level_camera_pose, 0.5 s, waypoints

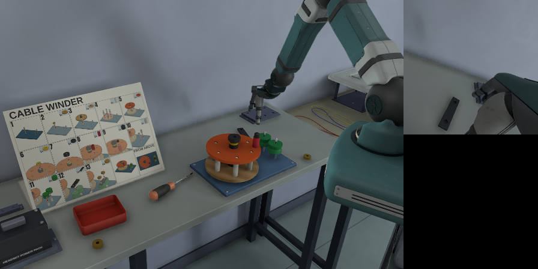R 227 672 1351, -16 99 -3, -16 1 99, 69, tips 15 -11 123, 15 103 125, 6 43 74. Base. Camera 787, 2 49 87, 100 -3 0
R557668588484599497484501599069t500500500i500500500m500500500 B500500500

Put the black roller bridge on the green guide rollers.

R551683599492600498473500596069i500502500
